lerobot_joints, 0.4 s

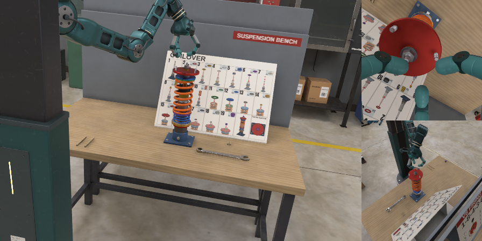R joints 27 62 80 -38 -109 -144, 547 -314 399, 4 -7 -100, -8 99 -7, 37, tips 0 -27 137, 23 14 136, -23 13 137. Torso joints 654. Base. Camera -887 -551 692, 92 14 -37, 18 -98 9
{"j1.pos": 26.7, "j2.pos": 62.0, "j3.pos": 80.1, "j4.pos": -37.9, "j5.pos": -109.3, "j6.pos": -144.3, "grip.pos": 25, "thumb_x.pos": 0.0, "thumb_y.pos": -26.9, "thumb_z.pos": 136.6, "index_x.pos": 23.4, "index_y.pos": 13.5, "index_z.pos": 136.5, "middle_x.pos": -23.4, "middle_y.pos": 13.5, "middle_z.pos": 136.9, "t1.pos": 654.1, "forward.pos": 0.0, "left.pos": 0.0, "turn_left.pos": 0.0}

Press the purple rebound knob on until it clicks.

{"j1.pos": 18.5, "j2.pos": 55.3, "j3.pos": 91.0, "j4.pos": -39.5, "j5.pos": -110.0, "j6.pos": -147.7, "grip.pos": 26, "thumb_x.pos": 0.0, "thumb_y.pos": -27.1, "thumb_z.pos": 136.6, "index_x.pos": 23.9, "index_y.pos": 13.3, "index_z.pos": 136.4, "middle_x.pos": -23.9, "middle_y.pos": 13.3, "middle_z.pos": 136.8, "t1.pos": 654.2, "forward.pos": 0.0, "left.pos": 0.0, "turn_left.pos": 0.0}
